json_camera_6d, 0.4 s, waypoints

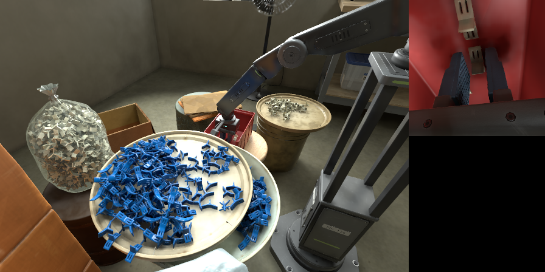R 102 12 973, 2 79 61, -90 -26 36, 21. Camera 1086, -2 -79 -61
{"arm": {"position": [0.102, 0.012, 0.973], "rotation": [-0.442, 0.551, -0.707, -0.897, -0.256, 0.361], "gripper": 0.021}}

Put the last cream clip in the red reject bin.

{"arm": {"position": [0.100, -0.032, 0.940], "rotation": [-0.442, 0.551, -0.708, -0.897, -0.255, 0.361], "gripper": 0.028}}
